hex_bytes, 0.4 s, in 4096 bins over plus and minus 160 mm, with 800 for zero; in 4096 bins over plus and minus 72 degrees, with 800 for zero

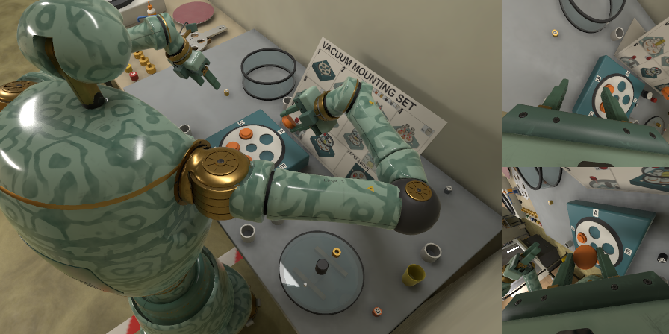R 68 671 633, -61 71 36, 53 70 -48, 40. L -165 656 786, 41 90 12, 75 -26 -61, 62. Base. Camera 842, -5 81 58, 100 6 0

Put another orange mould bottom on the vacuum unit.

7C85FE84397A7778ECBB9852A417197178EA898705800800800
